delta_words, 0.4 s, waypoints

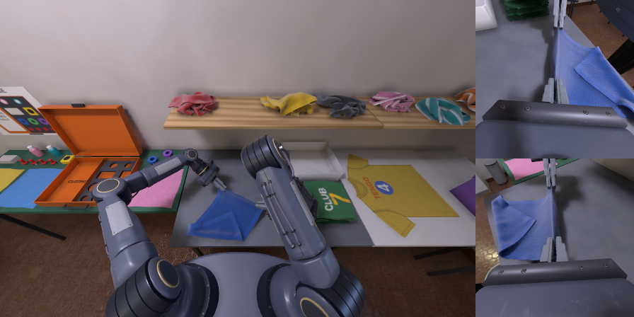R 99 688 331, -69 62 36, 46 0 89, 6. L -74 689 422, 69 62 -36, -46 0 -89, 4. Base. Head 0 48. Camera 771, 0 74 67, 100 0 0

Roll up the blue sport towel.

R left 4 up 49 away 7 tipaway 1 ccw 6 tipleft 5 open 1 L left 17 up 50 near 10 tipnear 2 ccw 6 tipright 5 close 3 B500500500 E501500
